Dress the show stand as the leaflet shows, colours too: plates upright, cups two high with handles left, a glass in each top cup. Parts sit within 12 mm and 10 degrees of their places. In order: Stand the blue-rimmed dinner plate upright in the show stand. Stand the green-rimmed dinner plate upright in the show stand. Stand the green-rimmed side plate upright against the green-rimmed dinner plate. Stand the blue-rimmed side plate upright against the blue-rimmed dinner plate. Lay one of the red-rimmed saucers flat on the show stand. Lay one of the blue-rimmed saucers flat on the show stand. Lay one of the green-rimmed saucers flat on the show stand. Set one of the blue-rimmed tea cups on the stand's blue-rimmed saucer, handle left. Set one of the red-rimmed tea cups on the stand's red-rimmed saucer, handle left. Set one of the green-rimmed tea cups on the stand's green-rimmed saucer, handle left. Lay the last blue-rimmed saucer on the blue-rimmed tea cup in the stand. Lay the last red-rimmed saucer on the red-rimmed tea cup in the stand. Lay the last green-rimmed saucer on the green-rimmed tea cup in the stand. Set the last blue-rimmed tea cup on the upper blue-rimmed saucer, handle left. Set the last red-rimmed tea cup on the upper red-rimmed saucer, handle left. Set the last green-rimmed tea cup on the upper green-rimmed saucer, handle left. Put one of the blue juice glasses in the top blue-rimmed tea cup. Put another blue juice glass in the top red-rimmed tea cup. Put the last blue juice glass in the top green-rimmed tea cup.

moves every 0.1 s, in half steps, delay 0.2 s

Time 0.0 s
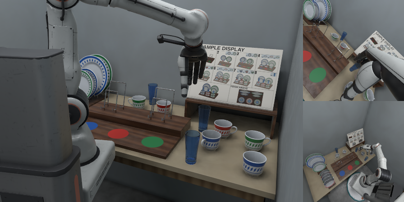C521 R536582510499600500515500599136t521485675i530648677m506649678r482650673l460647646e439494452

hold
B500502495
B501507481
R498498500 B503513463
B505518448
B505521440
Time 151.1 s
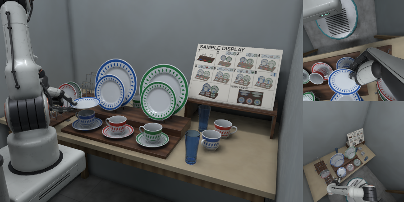C521 R405619547588541524460591489000t522558676i534575678m508575677r486561579l469559572e395498466

R502530498496504504500
R500532498498504504500t502527489i496486494m499488494
R500524496t500510497i499495498m500496498
R502512498500500502500t500499500i500501500m500501500
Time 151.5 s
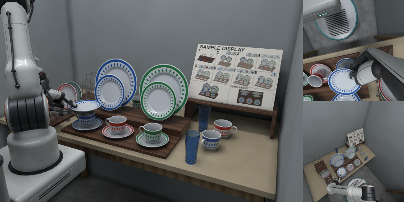C521 R405624546588543522459590488000t522558676i534575678m508575677r486561579l469559572e394499469

hold
Rt500499500i500502500m500502500
Rt500499500i500502500m500502500
Rt500495500i500506500m500506500r500499502l500499502
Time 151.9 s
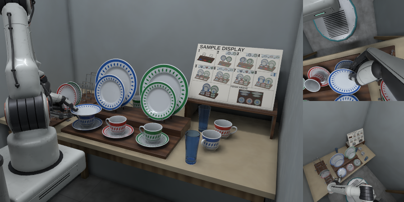C521 R405627546587544521458590488001t522555676i534577678m508577677r486561579l469559572e393500471

Rt500491500i500510500m500510500
Ri500507500m500507500r500497509l501497507
Rr500498506l501499504
Rm501500500l501498507
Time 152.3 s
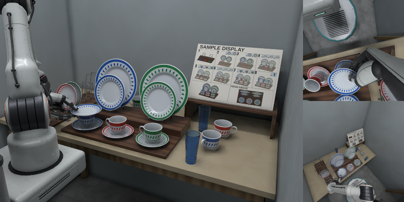C521 R405627546587544521458590488012t521550676i534583678m508584677r486560581l468559573e393500471

R500498498r500500503l501499506
R494498495
R488498495r500500503
R479496492r500500503l500500501
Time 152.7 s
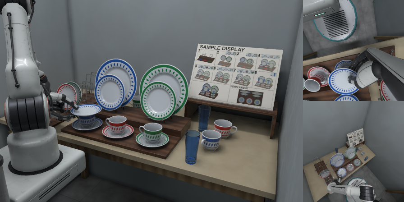C521 R405627546587544521458590488020t522546676i534587678m509587677r486558588l469556582e393500471

R469494489r500500503
R463486488r500500503
R465474489
R473462491502502502500
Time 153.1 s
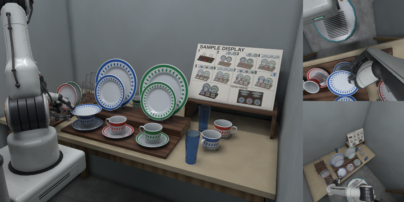C521 R401627545587544521458590488020t522546676i534587678m509587677r486558592l469556584e392500470

R478454496506506505500i499500500m500501500
R485460505509512507500t500504500i499498500m500499500r500500499l501500500
R491472513515518510500t500501500i500499500r500499500
R496482522521524514500t500504499i500498499r500500499
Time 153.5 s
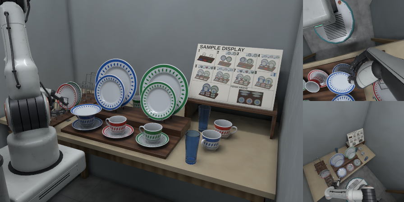C521 R394619543587545521456589490020t522546676i534587678m509587677r486558594l469556584e392498466

R495486526523526516500t500499500i500501500r500500501
R495488528523526516500i500501500
R495488530525526516500
R495486532525524516500
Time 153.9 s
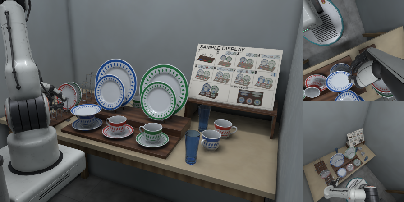C521 R392615547585551513448585510016t522549676i534585677m509586677r486557593l470556584e395497463

R495486532525524516500
R495486534525524516500
R495486534525524516500
R493486533525524516500
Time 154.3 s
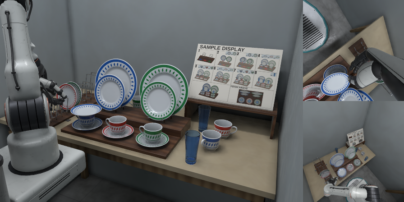C521 R390613554580559506443574535018t522547676i534586678m509586677r486557594l470556584e396497462

R495486534525524516500
R495486534525526516500
R497486534525526516500
R495486532525524516500
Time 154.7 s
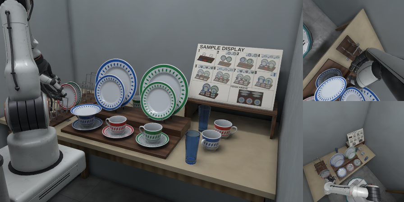C521 R388611561573568502444559558018t522547676i534586678m509586677r486557594l470556584e398496461

R495486532525524516500
R497486532525524516500
R497486534524524518500
R497486534524524518500
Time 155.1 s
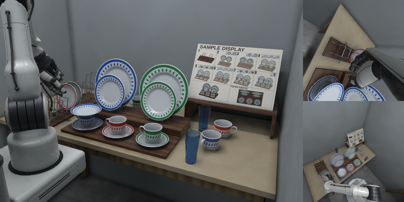C521 R386609569564576501451540578018t522547676i534586678m509586677r486557594l470556584e398496460

R497486534524524518500
R497486532522524518500
R497484532522524518500
R497484532524524518500
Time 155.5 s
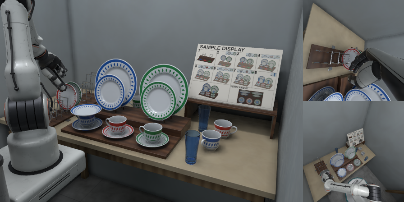C521 R384607577554584504464519591018t522547676i534586678m509586677r486557594l470556584e399496460

R497486532524526518500
R497486532524526518500
R497488532522524518500
R499488532522524518500
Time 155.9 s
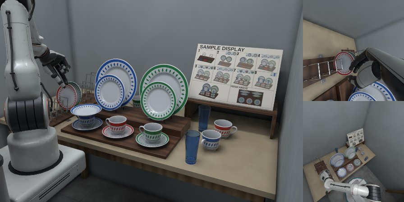C521 R383604585542590509481500598018t522547676i534586678m509586677r486557594l470556584e399496461

R499490532524526518500
R499494532524526518500
R499496530524524518500
R501500528522524520500
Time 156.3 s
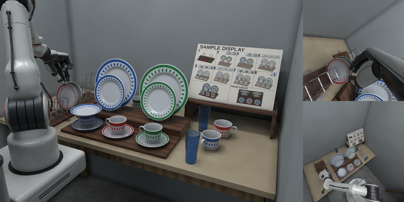C521 R382602593532593517501482598018t522547676i534586678m509586677r486557594l470556584e398497463

R502504524522524520500
R502506522522524518500
R500508518521522516500
R501506512515516512500
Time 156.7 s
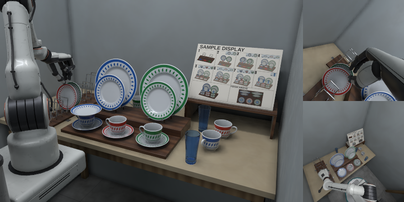C521 R381603600521594527523468592018t522547676i534586678m509586677r486557594l470556584e396498467

R504504504509510507500
R502500500506504505500
hold
hold
